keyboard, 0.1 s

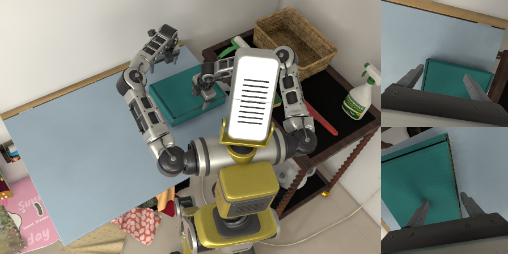R 133 1391 1094, -8 99 13, 52 16 -84, 76. L -29 1305 1198, -8 99 14, 86 0 52, 97. Base. Camera 1460, 6 82 56, 100 -7 0

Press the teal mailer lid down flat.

R> f1 x1
